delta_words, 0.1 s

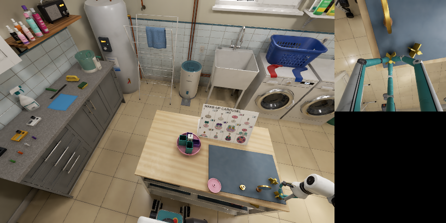R 729 1048 151, 0 100 0, 79 0 61, 8, tips 0 -9 199, 9 5 199, -9 6 199. Base. Camera 1110, -1 78 63, 100 1 0

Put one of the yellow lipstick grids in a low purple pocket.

R up 5 close 8t500507498i491494497m509494497
